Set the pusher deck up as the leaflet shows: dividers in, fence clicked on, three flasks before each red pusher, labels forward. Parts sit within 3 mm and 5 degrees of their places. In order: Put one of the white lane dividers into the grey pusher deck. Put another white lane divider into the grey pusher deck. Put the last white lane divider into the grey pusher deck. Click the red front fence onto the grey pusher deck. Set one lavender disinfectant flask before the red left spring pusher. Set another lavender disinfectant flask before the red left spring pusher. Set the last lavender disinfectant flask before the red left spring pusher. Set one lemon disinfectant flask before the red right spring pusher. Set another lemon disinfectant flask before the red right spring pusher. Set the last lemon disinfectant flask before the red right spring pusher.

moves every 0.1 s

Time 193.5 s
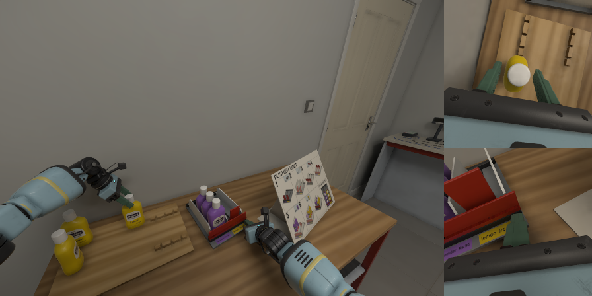C522 R532647388470547583594500533000e572596274 L406617388546585524547500412056e386569298 E515523

L500500501499500500460
L500500501499500500460
L500501501500500500460
L500501500500500501468
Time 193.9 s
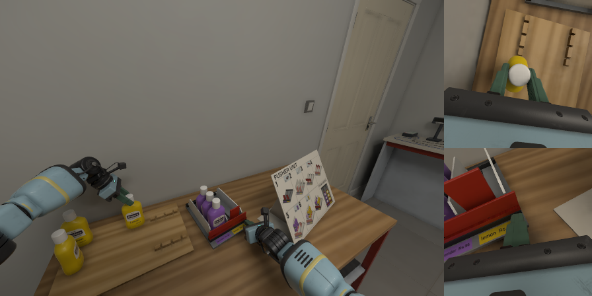C522 R532647388470547583594500533000e572596274 L406616388546586524547499412032e387569298 E515523

hold
L500501501500500500500
hold
hold
hold
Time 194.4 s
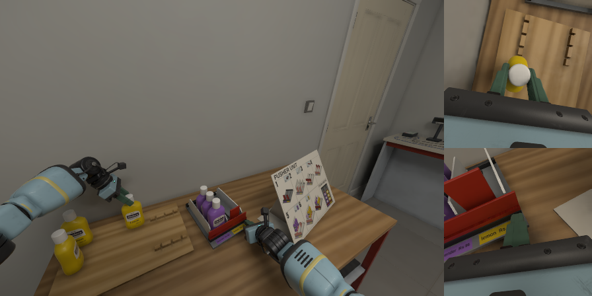C522 R532647388470547583594500533000e572596274 L406616388546586524547500412031e387569298 E515523

hold
hold
L509493496
L520486490
L532486482
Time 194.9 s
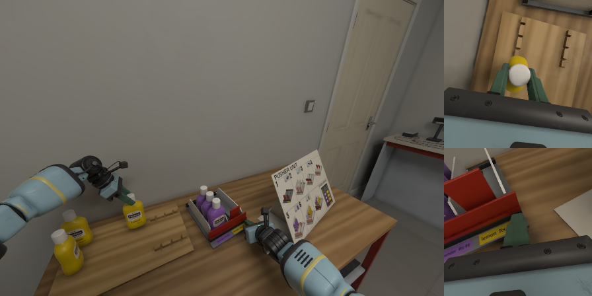C522 R532646388470547583594500533000e572596274 L410614386545586524547500412031e384569295 E515523

L541491475500499499500e480496482
L546494472e483495483
L547495472e488496488
L547495473
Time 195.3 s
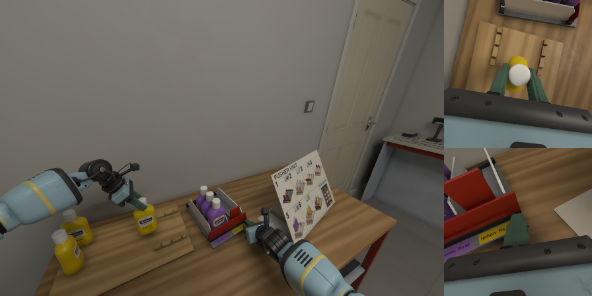C522 R532647388471547583594500533000e572596274 L426611376545586525548500412031e377567289 E515522

L547495474499499499500
L548494475
L548495476500499500500
L549495478500499500500
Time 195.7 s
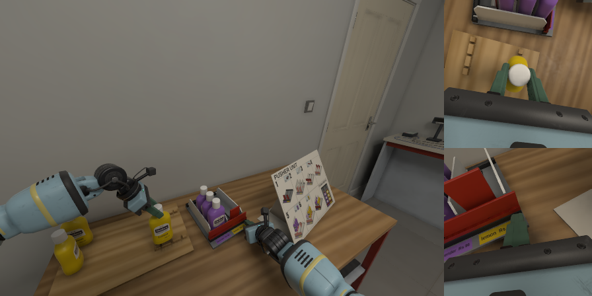C522 R532646388470547583594500533000e572596274 L448608363544586526550500413031e377568288 E515523

L550494480
L551494482499499499500
L551493484
L552493488500499499500e527504522
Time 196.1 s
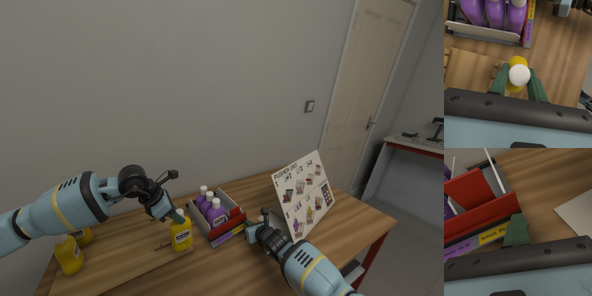C522 R532646388470547583594500533000e572596274 L467606356544586526551500414031e384570295 E515523

L552493493e532504524
L553492501500499500500e539503527
L552492508500498500500e544502527
L550490516e547499525
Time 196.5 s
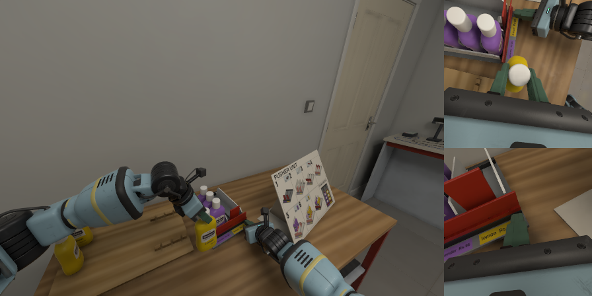C522 R532646388470547583594500533000e572596274 L489603354544586527552500415031e400572307 E515522

L548491522500498500500e549497522
L544491530500498500500e550494519
L541491535501498500500e550492516
L536492539501498500500e548490512
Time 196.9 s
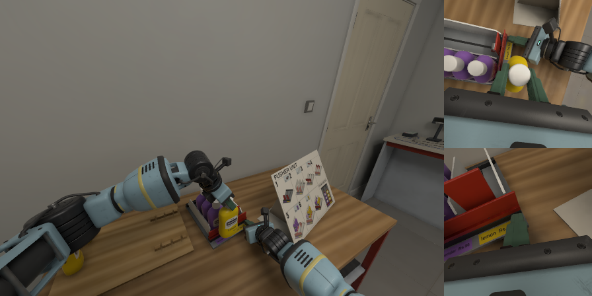C522 R532647388470547583594500533000e572596274 L511599366543586528555499416031e421569315 E515522

L532492539501498500500
L524493533
L516495524501499499500
L507497514
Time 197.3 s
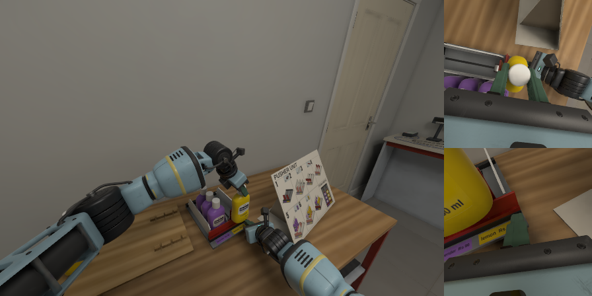C522 R532646388470547583594500533000e572596274 L522596379543586529557500418031e439565318 E515523

hold
hold
hold
L498503503499500501500
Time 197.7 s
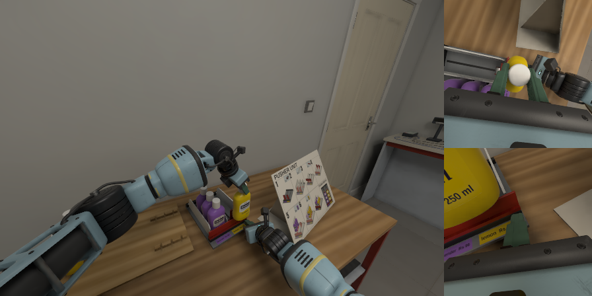C522 R532646388470547583594500533000e572596274 L523596381543585530557500418031e440565318 E515523

L495505506498500501500
L492506511
L490506515
L489506517
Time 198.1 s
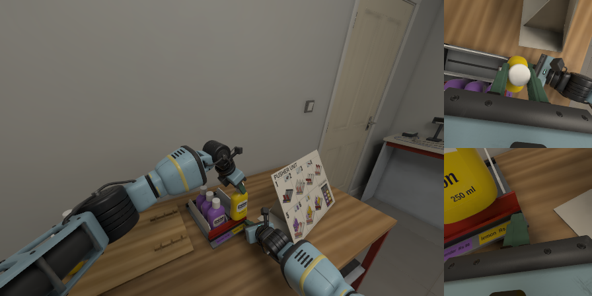C522 R532646388470547583594500533000e572596274 L520598384543586527556497417031e441565318 E515523

L486506520
L486506521
L485506521
L486505520
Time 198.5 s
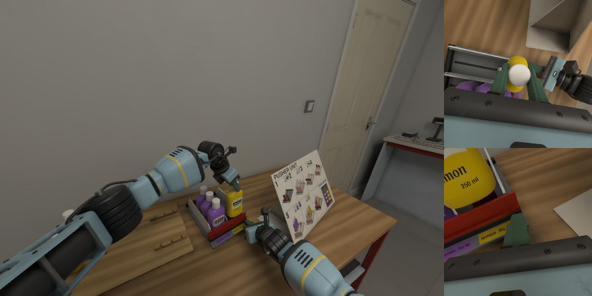C522 R532646388470547583594500533000e572596274 L516600391544586526556496417031e443564318 E515523

L488504517
L492503511
hold
hold
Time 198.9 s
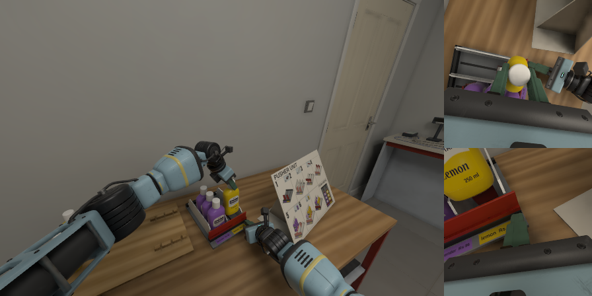C522 R532646388470547583594500533000e572596274 L513602394544586526556497417031e444564318 E515523

L497500504
hold
hold
L499509502502499502500
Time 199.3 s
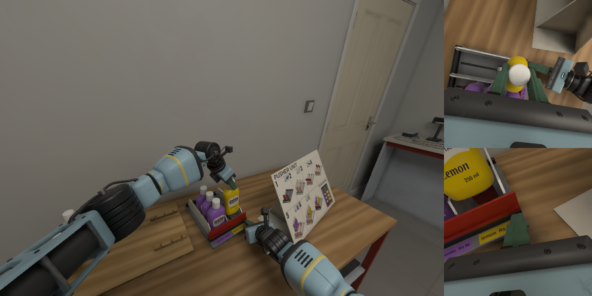C522 R532646388470547583594500533000e572596274 L513602395544586527556497418031e444564318 E515523

L500518502
L499526502
L499526502
L500521500
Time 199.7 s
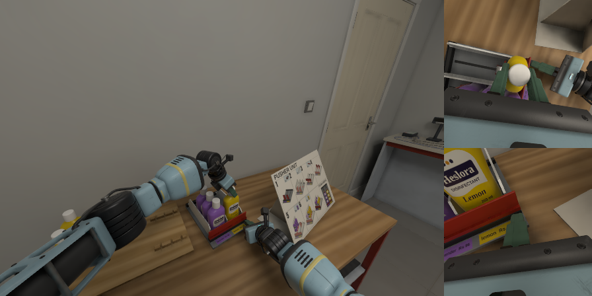C522 R532646388470547583594500533000e572596274 L513612394543586527557497418031e444568317 E515523

L502514497
L502509497
L501507498
L501505499501500501500
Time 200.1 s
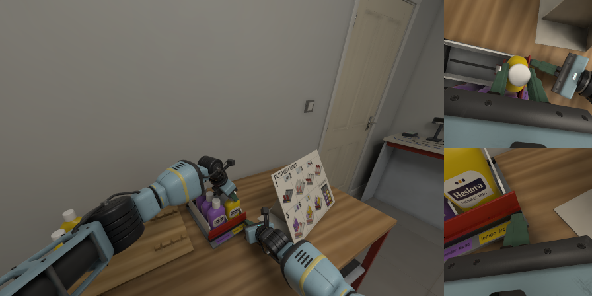C522 R532646388470547583594500533000e572596274 L514615392542586529557499418031e443571317 E515522

hold
L501501500
hold
hold
L501499500
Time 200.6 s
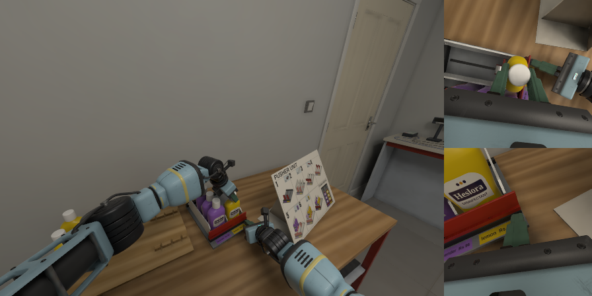C522 R532646388470547583594500533000e572596274 L515615392542586529557500418031e443571317 E515523

L501497500
L501496501
L500495501
L501496501500500499500
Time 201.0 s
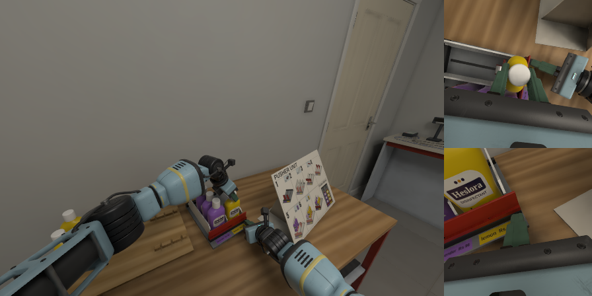C522 R532646388470547583594500533000e572596274 L515614392542586529557500418031e443570317 E515523

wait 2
L501500501
L501502501
L501504501
L500505501
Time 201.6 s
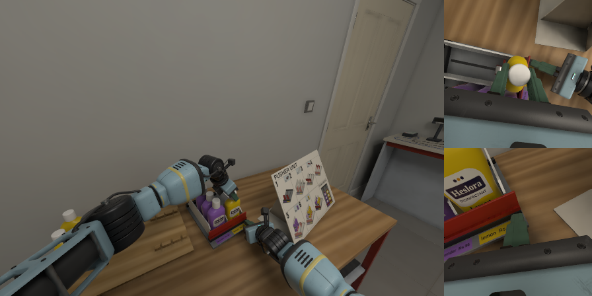C522 R532646388470547583594500533000e572596274 L515614393542586529557500418031e444571317 E515522

L500505501
L500503501500500500500
hold
hold
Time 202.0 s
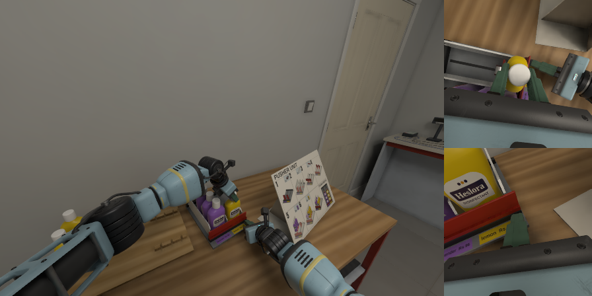C522 R532646388470547583594500533000e572596274 L515615393542586529557500418031e443571317 E515523

hold
L500502501500500500510
L500502501500500500509
hold
hold
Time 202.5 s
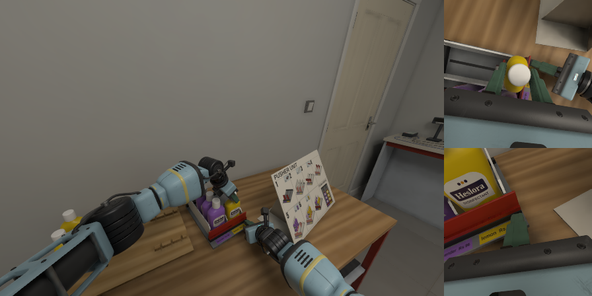C522 R532646388470547583594500533000e572596274 L515616392542586530557500418040e443571317 E515523

L500492501
L500477501
L491468498500496500500
L474472492500491499500
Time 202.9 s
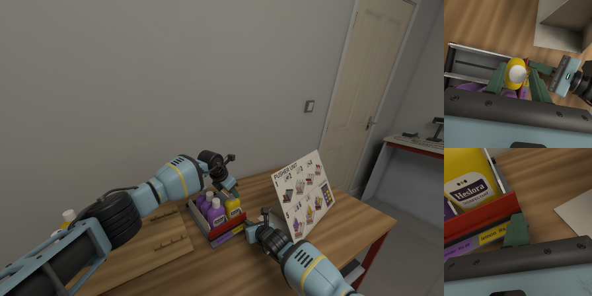C522 R532646388470547583594500533000e572596274 L514607392541586531559500419040e440568317 E515523

L458481488500487499500
L450490485500485499500
L447496484501483499516
L447500484501483499500
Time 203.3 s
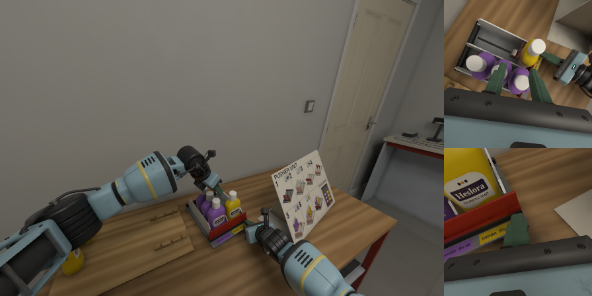C522 R532646388470547583594500533000e572596274 L494601386535584541575501434041e417568314 E515523

L446502483501483499500
L446502483501483499500
L445502483501483499500
L446502483500483499500
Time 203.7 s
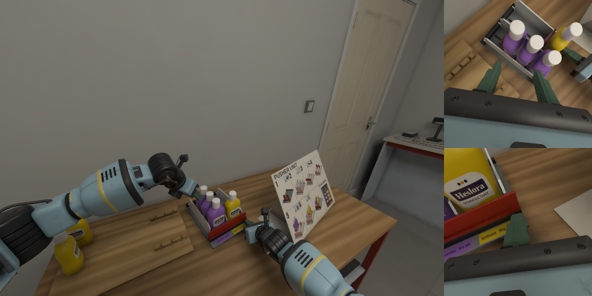C522 R532646388470547583594500533000e572596274 L470601378524583551589501455056e396569305 E515523

L445501484500483499500
L446502484501483500500
L446502483501483500500
L445501483501483500500
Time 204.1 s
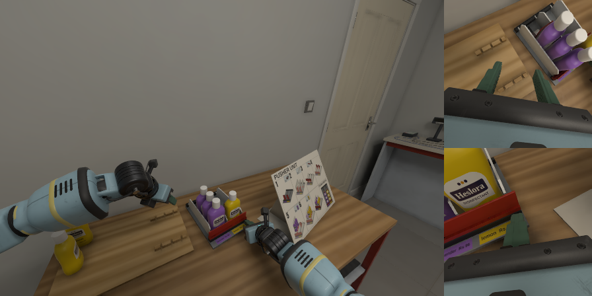C522 R532646388470547583594500533000e572596274 L447601370511582557598501479056e380567292 E515523

L445501483501483500500
L445501483501483500500
L445501482501483500500
L445501482501483501500
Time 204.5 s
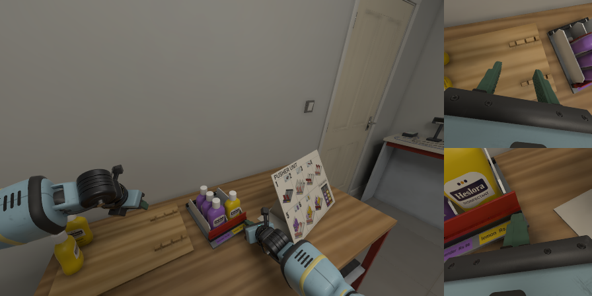C522 R532646388470547583594500533000e572596274 L426601363499580559600500502056e368562278 E515523

L445501482502483501500
L445501482502483501500
L445501482501482501500
L445501482501482501500
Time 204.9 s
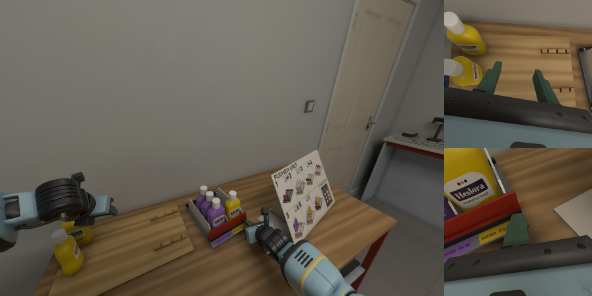C522 R532646388470547583594500533000e572596274 L400601354480578559595501530056e360553263 E515523

L445501481501483500500
L446501481501483500500e492483469
L452501483501485501500e495487475
L464500488501489501500
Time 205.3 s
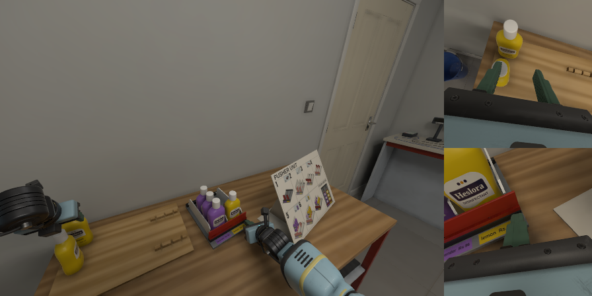C522 R532647388470547583594500533000e572596274 L380602347468577555586500550056e357546251 E515523

L478501492500493501500
L491501498
L498501501500499500500
hold
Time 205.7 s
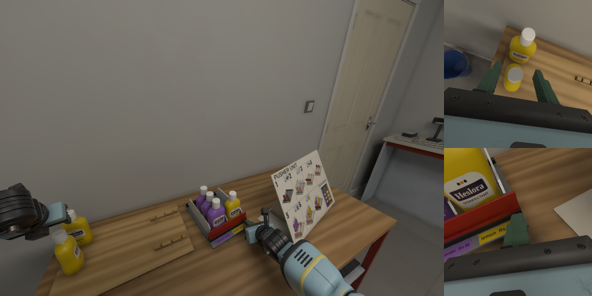C522 R532647388470547583594500533000e572596274 L371602344463577552582500558056e357544248 E515523

L500500501
L499507502
L498518503500499500500
L498526504
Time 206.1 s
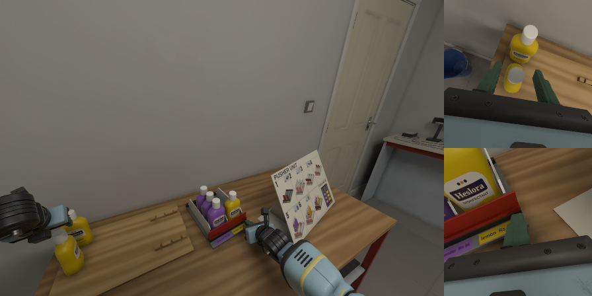C522 R532647388470547583594500533000e572596274 L371605344462577552581500558056e357544249 E515522

L499526503
L500522501
L501517500
L500512501
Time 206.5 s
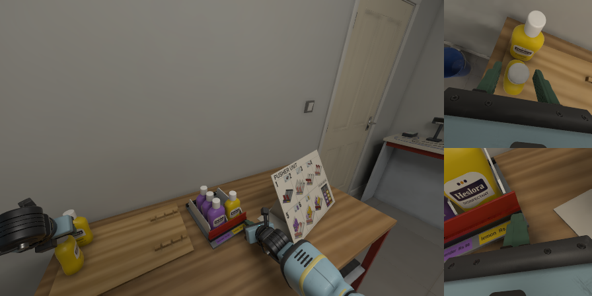C522 R532647388470547583594500533000e572596274 L371615345462577552581500558056e358546252 E515523

hold
hold
hold
L501500501500500500460
L500500501500500500460
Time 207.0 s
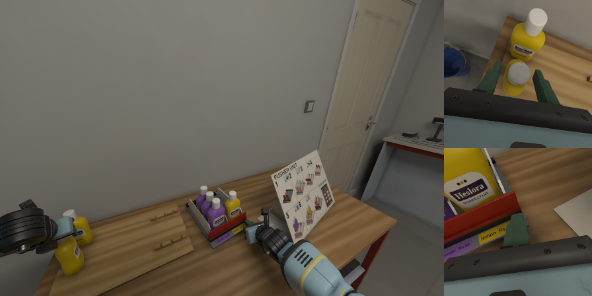C522 R532647388470547583594500533000e572596274 L371616345462577552581500558052e358547252 E515523

L500500501500500500460
L500501501500500500462
hold
hold
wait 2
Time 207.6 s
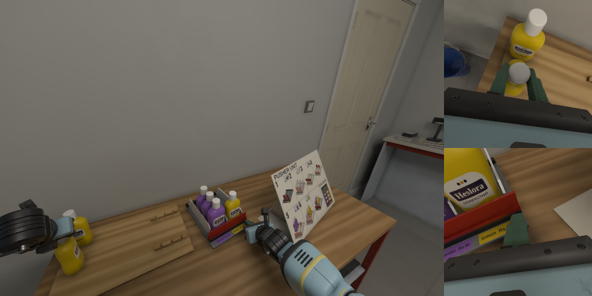C522 R532647388470547583594500533000e572596274 L371616345462576552581500558031e358547252 E515523

L510490503500502500500
L521479507500506500500
L535475512500511500500
L547477514500514500500
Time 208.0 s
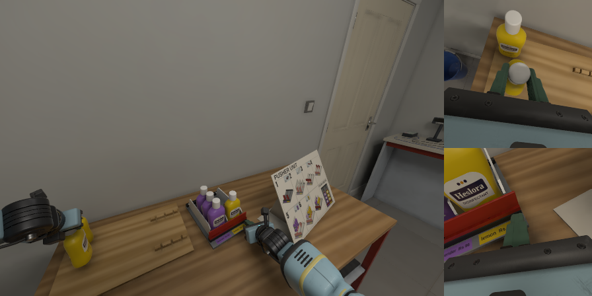C522 R532647388470547583594500533000e572596274 L382608348469577556587500549031e358547253 E515523

L554478515501515499500
L553479515501516499500
L552479516501516500500
L553479515500516500500
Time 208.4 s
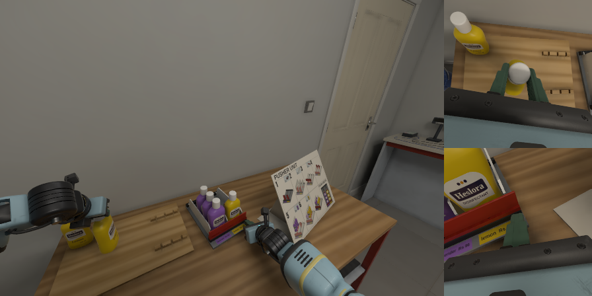C522 R532647388471547583594500533000e572596274 L404599354482577562596500527031e360552262 E515522

L553479515500516500500
L553480515500516500500
L554480515501515500500e518512534
L553480514501515500500
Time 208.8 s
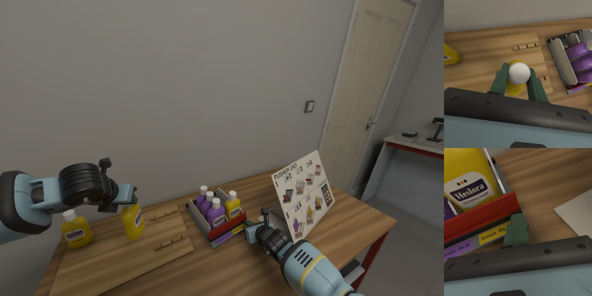C522 R532647388470547583594500533000e572596274 L427590359497576564600500505031e367559276 E515523

L553479513501516500500
L553480513500516499500
L553480514500516500500
L553479514500516500500
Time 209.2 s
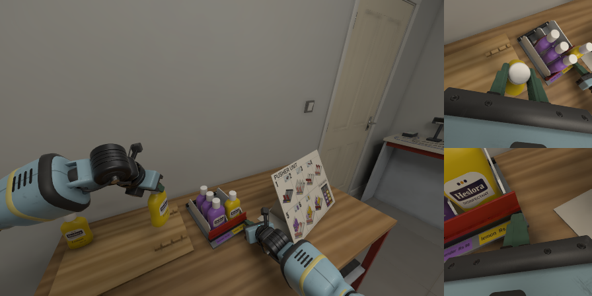C522 R532647388470547583594500533000e572596274 L449581365512577563598500481031e377562290 E515523

L553479513501515500500e532498531
L552479513501515499500e532496528
L553480512500516499500e535495527
L552480512500516500500e536494525
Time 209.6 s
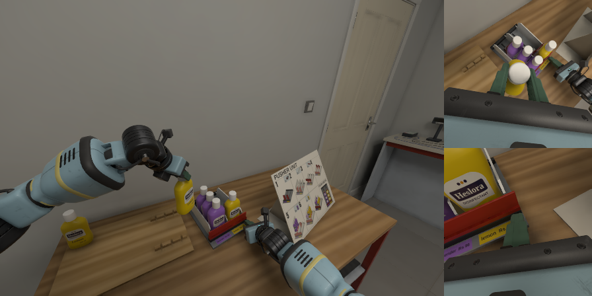C522 R532647388470547583594500533000e572596274 L472573370527577558591500458031e392561303 E515522

L553481513501516500500
L554484513501516500500
L554490513501516500500
L555496512500516500500
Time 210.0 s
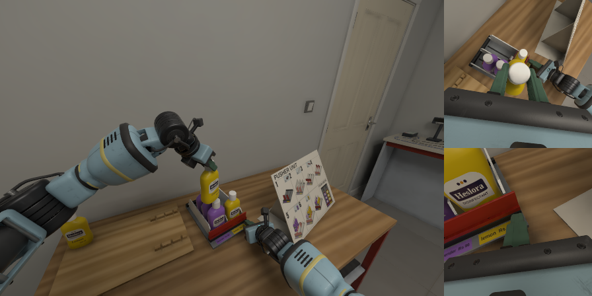C522 R532647388470547583594500533000e572596274 L495567375540576551578500438031e409558313 E515523

L555504512500516499500
L552511511501515499500
L542527510501513500500
L532541508500510500500
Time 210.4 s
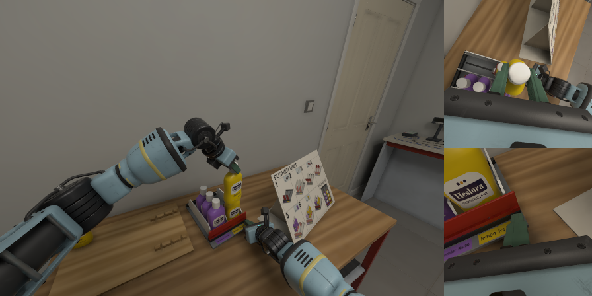C522 R532647388470547583594500533000e572596274 L513572379549576543565500424031e426560317 E515523

L523550506500507500500
L518549504500505500500
L513541503500504500500
L509530502500503500500
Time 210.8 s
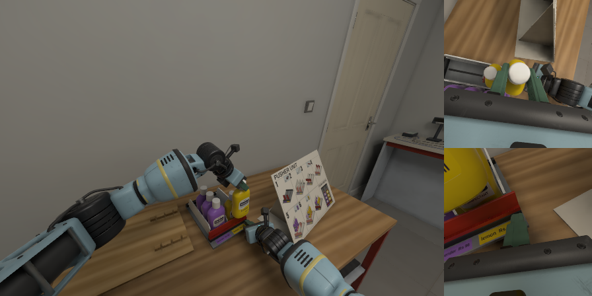C522 R532647388470547583594500533000e572596274 L523593381553576538557501418031e432569317 E515523

L504515502
hold
hold
hold
L498502501
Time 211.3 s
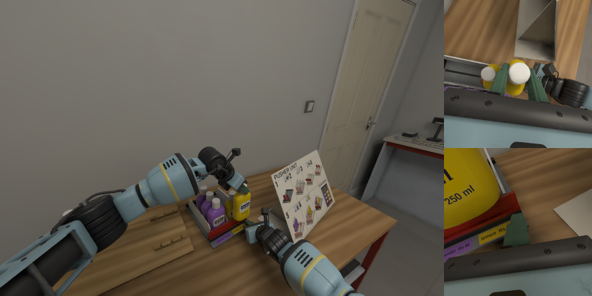C522 R532647388470547583594500533000e572596274 L523595381553576537557500418031e433571317 E515522

L496505503499500500500
L493507508
L491506513
L489506517
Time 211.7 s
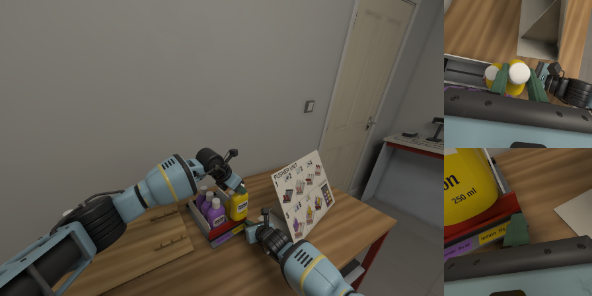C522 R532647388470547583594500533000e572596274 L521597384554576536557499418031e432571316 E515523

L487507519
L484508522502499502500
L484507523
L485506522
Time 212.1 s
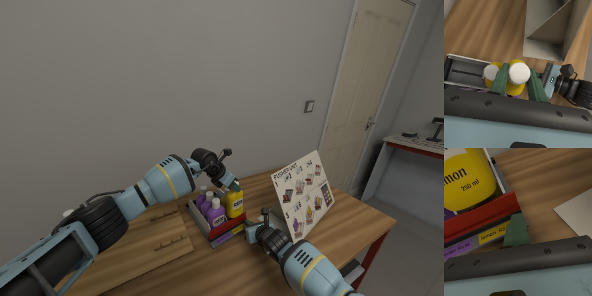C522 R532647388470547583594500533000e572596274 L516600391555576534556497417031e434571317 E515523

L487506519
L491504513
hold
hold
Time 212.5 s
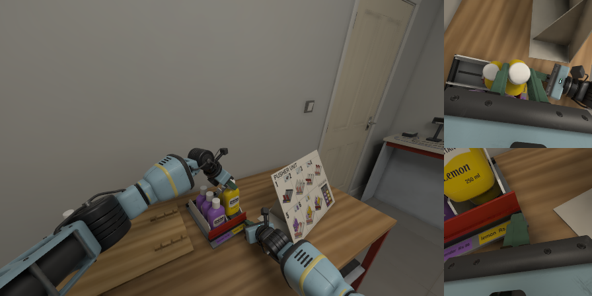C522 R532647388470547583594500533000e572596274 L513601395555576535557497418031e435571317 E515523

L497501504
L497502504
L498510503
L499519501503499502500
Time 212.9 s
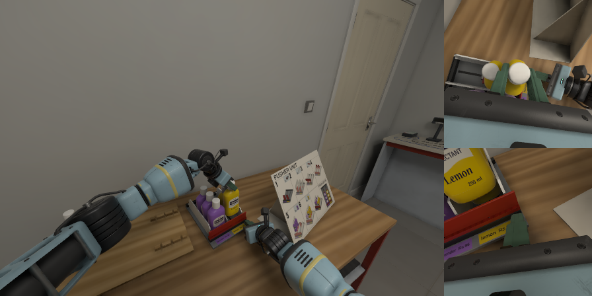C522 R532647388470547583594500533000e572596274 L513604395554576535557498418031e435571317 E515522

L499526501
L498526502
L500522500
L501515498
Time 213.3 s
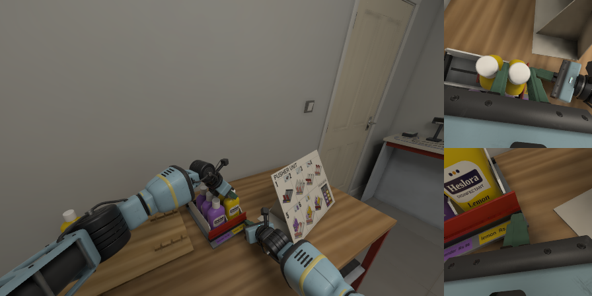C522 R532647388470547583594500533000e572596274 L514612394554576536557498418031e435576315 E515522

L502510497
L502508497
hold
hold
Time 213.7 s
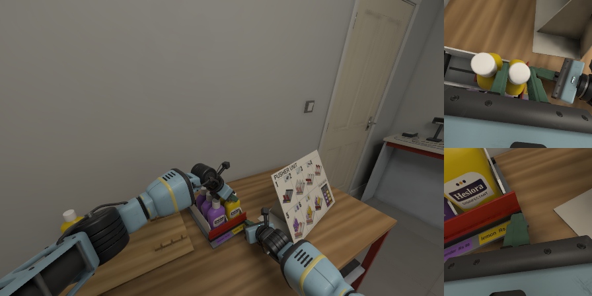C522 R532647388470547583594500533000e572596274 L515615393553576538558501418031e434578315 E515522

hold
L500500501500500500500
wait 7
L500501501500500500510
L500501501500500500509
hold
